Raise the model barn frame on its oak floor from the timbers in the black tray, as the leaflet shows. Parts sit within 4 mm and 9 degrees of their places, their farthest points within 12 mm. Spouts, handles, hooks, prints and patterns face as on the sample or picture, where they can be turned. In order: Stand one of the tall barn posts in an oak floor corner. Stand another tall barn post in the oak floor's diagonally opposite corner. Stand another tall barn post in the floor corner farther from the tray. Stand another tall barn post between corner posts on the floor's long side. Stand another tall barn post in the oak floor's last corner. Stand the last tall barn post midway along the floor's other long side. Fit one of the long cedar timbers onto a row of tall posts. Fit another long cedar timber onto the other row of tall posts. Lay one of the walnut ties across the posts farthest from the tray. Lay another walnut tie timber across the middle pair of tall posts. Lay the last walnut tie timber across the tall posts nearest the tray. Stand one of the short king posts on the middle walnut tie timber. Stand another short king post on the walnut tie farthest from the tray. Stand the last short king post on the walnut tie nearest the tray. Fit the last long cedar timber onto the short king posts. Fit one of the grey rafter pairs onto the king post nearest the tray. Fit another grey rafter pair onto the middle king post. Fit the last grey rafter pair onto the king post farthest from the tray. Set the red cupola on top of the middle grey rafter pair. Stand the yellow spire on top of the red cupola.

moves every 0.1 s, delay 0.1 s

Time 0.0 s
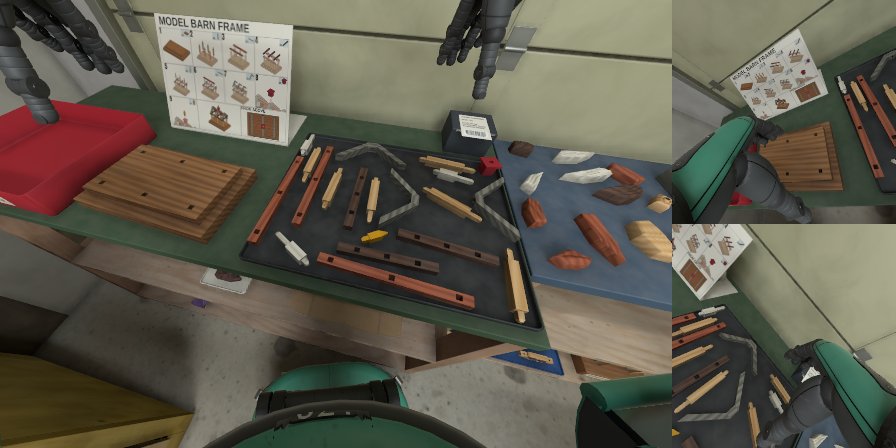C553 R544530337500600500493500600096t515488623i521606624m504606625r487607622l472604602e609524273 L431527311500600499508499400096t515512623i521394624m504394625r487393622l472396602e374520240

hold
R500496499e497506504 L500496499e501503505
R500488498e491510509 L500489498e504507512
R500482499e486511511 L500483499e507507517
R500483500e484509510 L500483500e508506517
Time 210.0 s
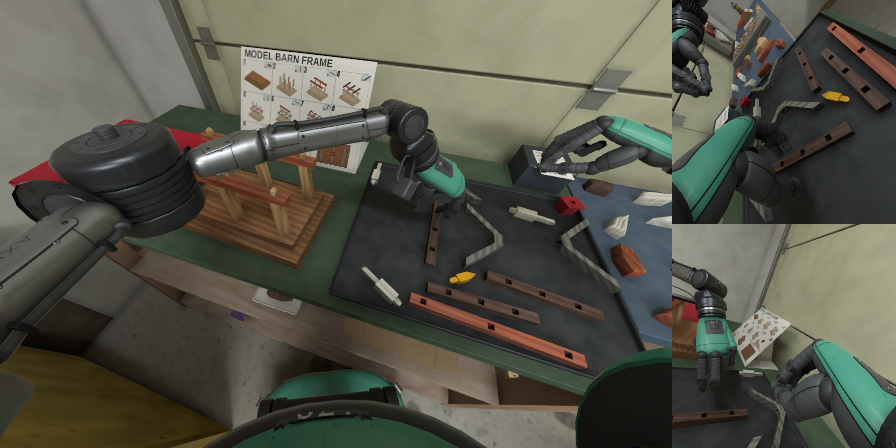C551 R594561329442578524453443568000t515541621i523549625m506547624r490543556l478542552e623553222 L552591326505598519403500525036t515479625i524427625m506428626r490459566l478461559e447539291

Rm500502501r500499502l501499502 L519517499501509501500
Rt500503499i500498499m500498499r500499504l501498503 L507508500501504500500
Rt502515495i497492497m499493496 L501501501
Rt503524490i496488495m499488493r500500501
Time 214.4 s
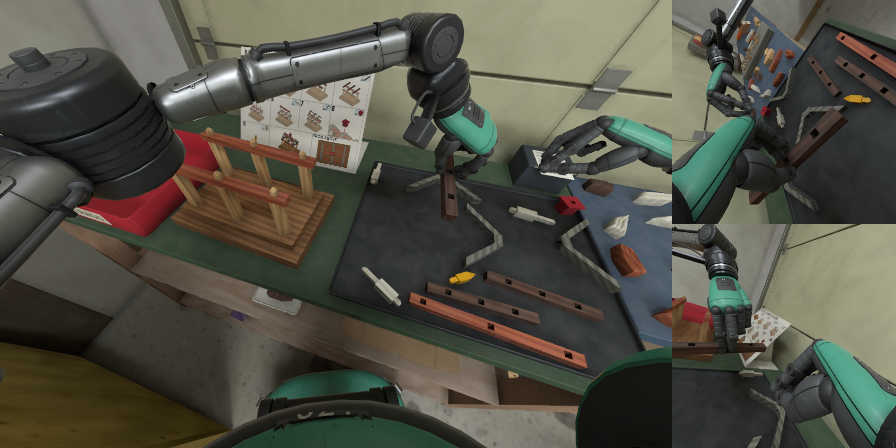C551 R594561329442577524453443567000t514541621i523546624m504547623r490542557l478541552e623553222 L549563329507594534404497528014t515463625i521433628m503434628r490459566l478461559e448525291

Ri501503501r499500500l501500500 L464459511517492498500
Rm501501500r500499501l501499502 L458467513520491498500
Rt500503499i499498499m500498499r500499503 L453478514522489498500
Rt502515495i497492497m499493496l500499502 L449485515520490499500
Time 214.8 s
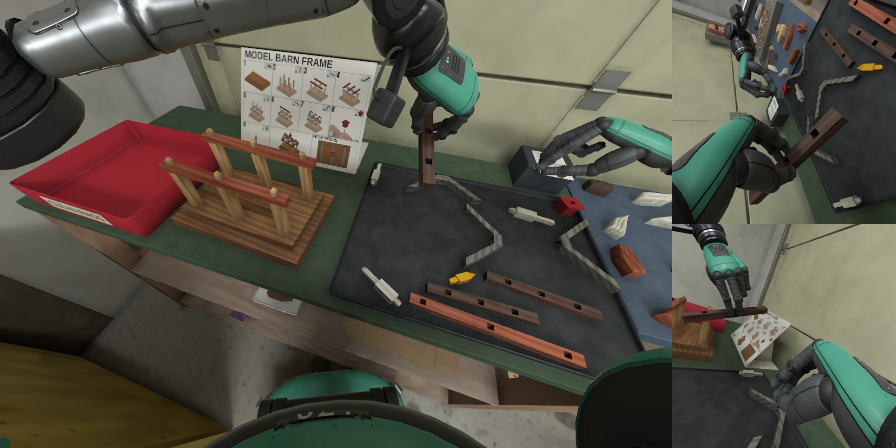C551 R594561330442577524453443568000t515537622i524550626m506549625r490542558l479541552e623553222 L534548335504582558401494515014t515463625i521433628m503434628r490459566l478461559e432515289

Rt503524489i496488494m499488493r499500500 L447489514516492499500e453494483
Rt503519492i497491495m499491494r500501497l500501498 L446493514511495500500e455499480
Rt501509497i498495498m500496498l500501498 L445494513507498500500e456503479
Rt500499500i499500500m499500500l500501498 L444495512502501501500
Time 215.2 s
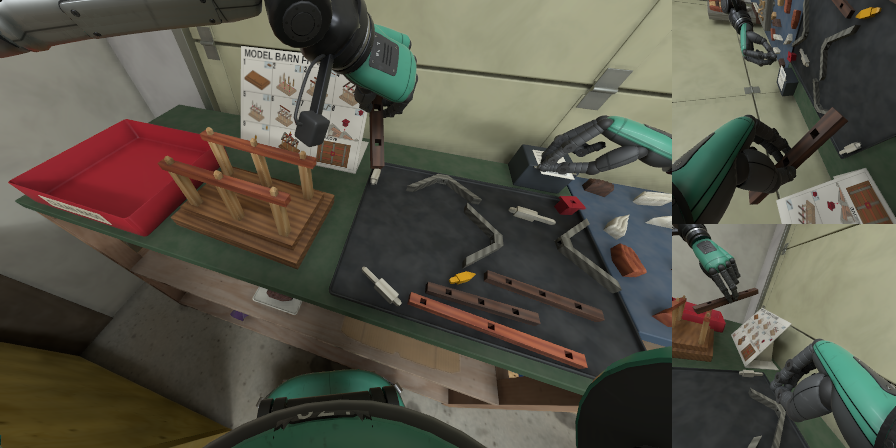C551 R594561329442577524453443568000t516543621i524548624m507546623r490542557l478541552e623553222 L512543341498568574400494504014t515463625i521433628m503434628r490459566l478461559e412512282

Rt499494502i501501501m498503502r500501498l500501498 L443496510497503501500
Rt500494501i501501500r499500500l501500500 L443497509494505502500
Rm500502501r500499502l501499502 L442497510492506502500
Rt500503499i499497499m500498499r500499504l501498503 L442498510489507502500
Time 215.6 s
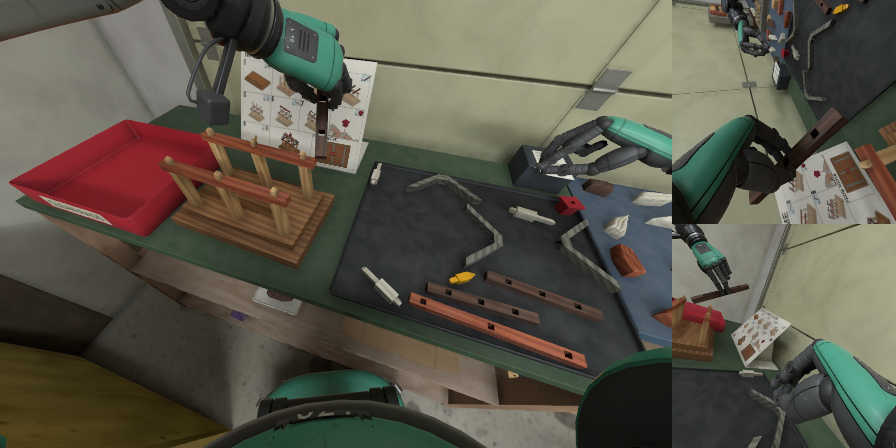C551 R594561329442577524453443568000t515538622i524549625m505549625r490543556l478542551e623553222 L489541346501570571401493509014t515463625i521433628m503434628r490459566l478461559e396516273

Rt502515494i498495497m499493495r500499503 L442498509486508502500e486508488
Rt503525489i497490495m499488492r500500501l500500501 L443500508485510503500e493505494
Rt503519492i497491496m500491495r500501497l500501498 L443501508485510503500e498504499
Rt501508497i498496498m500497498r500501497 L443505508485510502500e501504502
